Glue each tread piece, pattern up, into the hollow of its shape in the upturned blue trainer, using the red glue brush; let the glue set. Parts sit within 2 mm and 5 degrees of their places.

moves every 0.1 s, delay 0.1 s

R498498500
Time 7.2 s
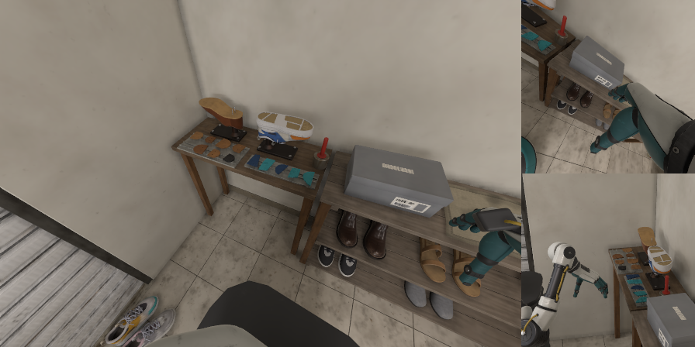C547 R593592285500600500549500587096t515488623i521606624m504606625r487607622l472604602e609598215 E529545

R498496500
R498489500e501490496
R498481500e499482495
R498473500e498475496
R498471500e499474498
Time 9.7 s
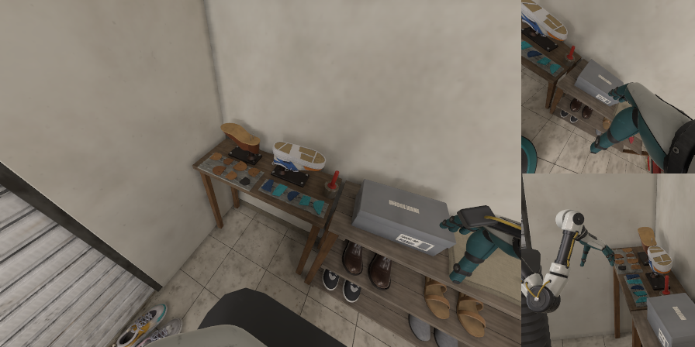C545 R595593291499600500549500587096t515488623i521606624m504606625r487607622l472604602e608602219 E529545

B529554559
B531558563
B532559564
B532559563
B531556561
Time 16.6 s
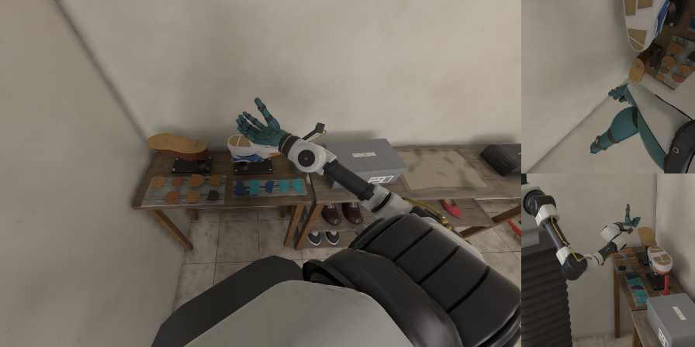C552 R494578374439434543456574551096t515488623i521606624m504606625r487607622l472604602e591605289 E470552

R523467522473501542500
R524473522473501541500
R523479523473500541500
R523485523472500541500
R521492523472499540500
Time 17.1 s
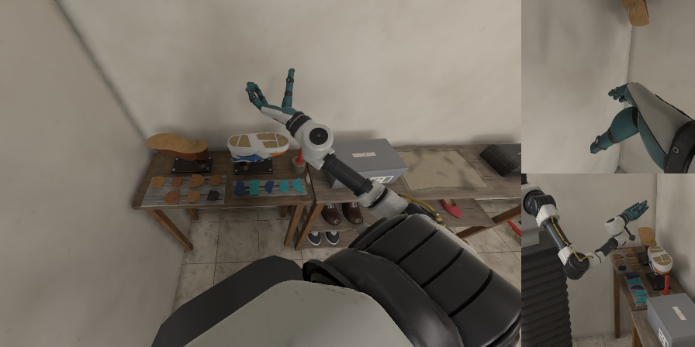C552 R509565387490438578411541521096t515488623i521606624m504606625r487607622l472604602e589606292 E470552

R519497522472499540500
R517502521472499539500
R514505519473500538500
R512508517473501537500
R510510515473502536500
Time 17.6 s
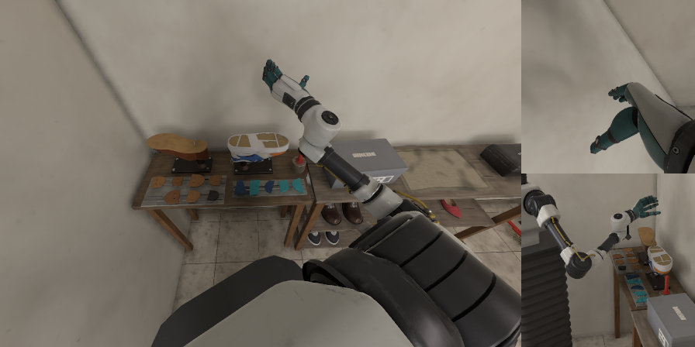C552 R521568399516486598403482514096t515488623i521606624m504606625r487607622l472604602e586606295 E470552

R510513513473503535500
R510515511472505534500
R509517509471507533500
R506517504472509529500
R503518500474509525500
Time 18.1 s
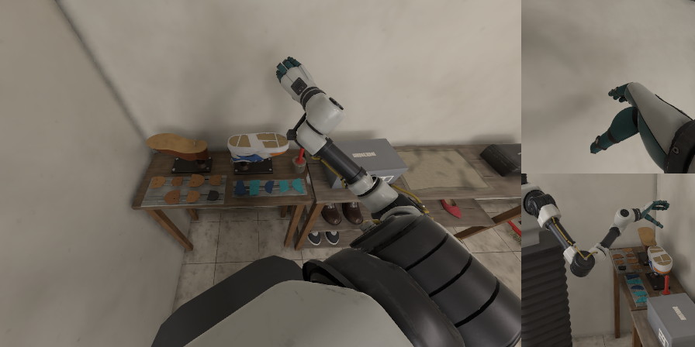C552 R526578404515544589429442541096t515488623i521606624m504606625r487607622l472604602e583606299 E470552

R501518496475509522500
R500518494477508519500
R499518492477508517500
R499518490478508514500
R500519489479508511500
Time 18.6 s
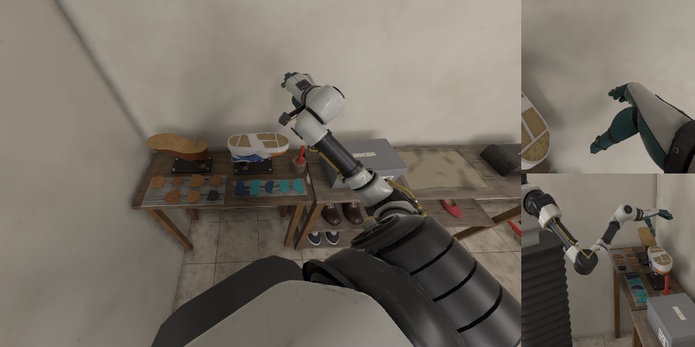C552 R527590401503580560459446574096t515488623i521606624m504606625r487607622l472604602e580606302 E470552

R501521489480508509500
R503522489481509507500
R505523488482509505500
R507523488483509503500
R508523489485508502500
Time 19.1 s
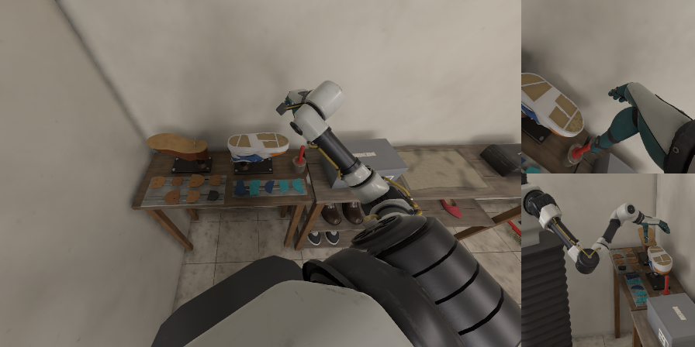C552 R529602394498595530478470593096t515488623i521606624m504606625r487607622l472604602e578606304 E470552

R508521490486508501500
R509519490488508500500
R508516491489507500500
R507515491491506499500
R506511493492505499500
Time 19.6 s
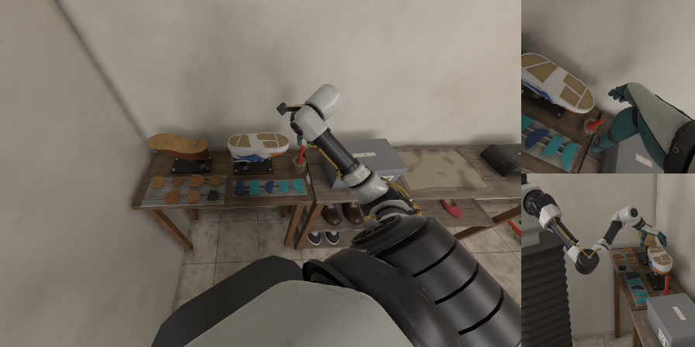C552 R534613389499600508491492599096t515488623i521606624m504606625r487607622l472604602e578606304 E470552

R504509494494504499500
R503505495496503500500
R501503496
R500500498499500499500
hold
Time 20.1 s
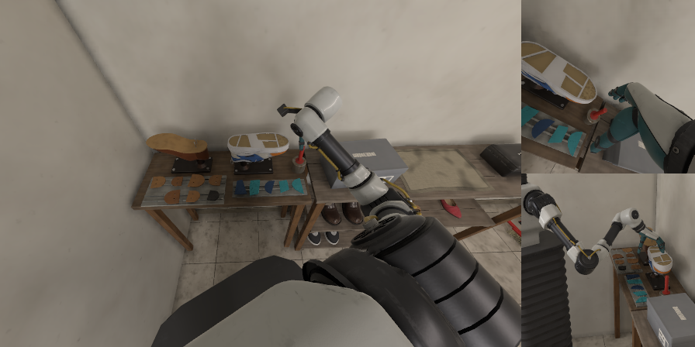C552 R536617386499600501497499600096t515488623i521606624m504606625r487607622l472604602e578607303 E470552

hold
hold
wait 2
R498497499
hold
hold
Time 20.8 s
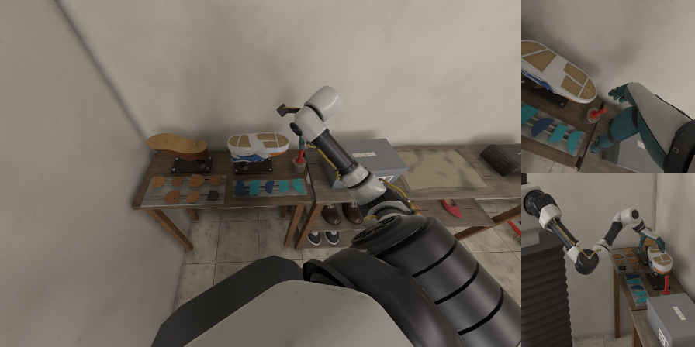C552 R536617386500600500496500600096t515488623i521606624m504606625r487607622l472604602e577607304 E470552

hold
R502501504500502500500t500506501i500494501m500493500r500493500l500495503
R506505511500504500500t500512501i500488501m500488500r500488500l500491505
R513512523500506500500t500512501i500486501m500488500r500488500l500491504
R520518533500508500500t500512500i500488500m500488500r500488500l501490504
R522523538500509500500t500512500i500489500m500488500r500488500l501492503
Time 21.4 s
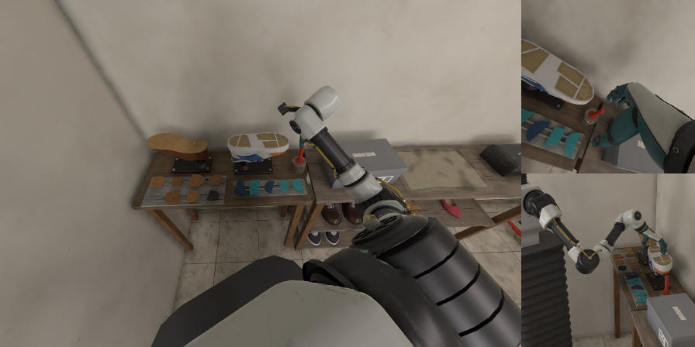C552 R538620391500600500501500600081t515499624i521594626m504595625r488596622l472596607e575608305 E470552

R521526536501509500500t500504500i500499500m500499500r500494500
R515528525501507500500t501517500i500492500m500496500r500495500l500494501
R509528514501504499500t500504500i500498500m500498500r500497500
R504524505501502499500t501517498i500490499m500493499
R501518501t499496500i500500499m500497500
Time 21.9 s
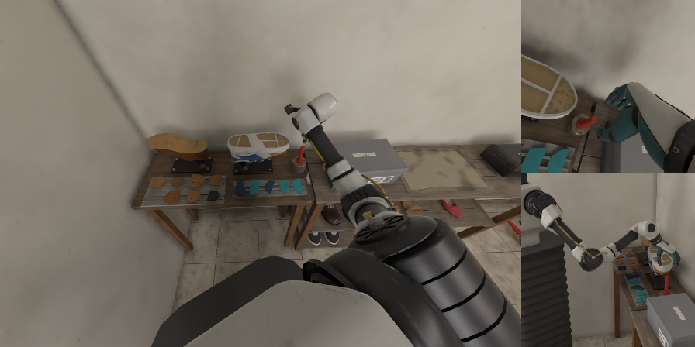C552 R547634406500600499514501599053t516516625i521582626m504586625r488584622l473585610e566610308 E470552

R500510499i500501500m500498500
hold
hold
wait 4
R500498498
hold
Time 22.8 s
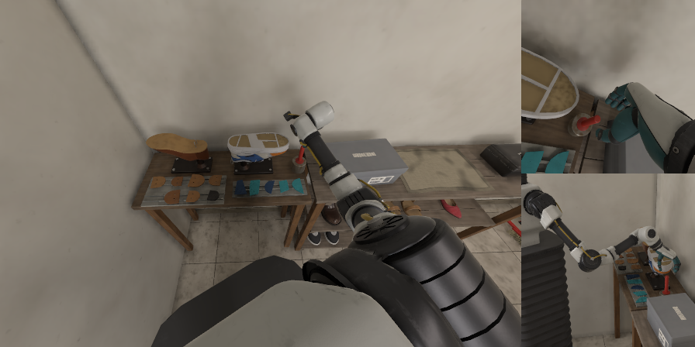C552 R548639407500600500514500599055t515512625i521582625m504582625r488583622l472585610e565612307 E470552

hold
hold
R499504499t500511500i500489500m500489500r500488500l500489500
R499510500t501509499i500495500m500498500r500494500l500494500
R499518500t500503500i500497500m500497500l500499499
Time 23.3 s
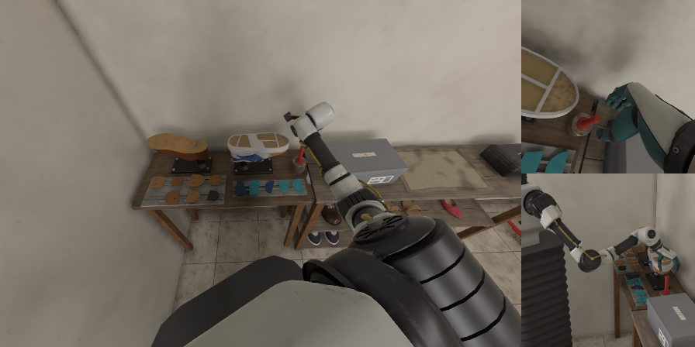C552 R548640407500600500514500599045t515517625i521576626m504577625r488577622l472579610e565612307 E470552

R499522500t500504500i500496500m500495500r500496500l500497499
R499526499t501513498i500491499m500494499l500495500
R499525498t500503500i500495500m500496500l500496500
R499522498t501508498i500495499m500497499l500498500
R500515499t499495501i500502501m500499501
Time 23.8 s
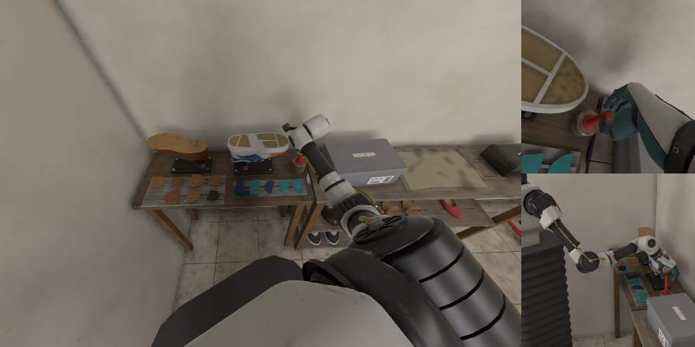C552 R548653407500600500514500599029t515526624i521569625m504572625r488571622l472574609e562615304 E470552

R500507499i500502500
hold
Rt500498500
hold
R499498499
Rt500505500i500496500m500494499r500495500l500495500
hold
